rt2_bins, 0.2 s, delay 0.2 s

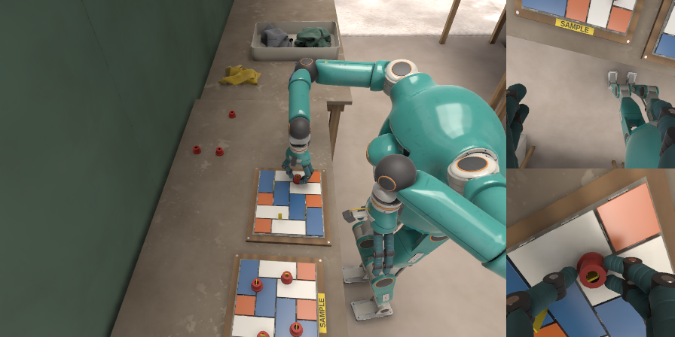R 408 -86 53, -1 -1 -100, -83 55 0, 27, tips 0 -23 145, 12 22 147, -12 22 146. L 322 346 285, 0 0 -100, 0 -100 0, 126, tips 0 75 145, 12 -74 147, -12 -74 147. Base. Camera 600 755 995, -3 -69 -72, -99 9 -5

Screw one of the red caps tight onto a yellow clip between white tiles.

0 128 128 128 129 129 212 200 128 128 128 128 128 128 128 128 128 128 128 128 128 128 128 0 128 128 128 128 128 128 128 128 128 128 128 128
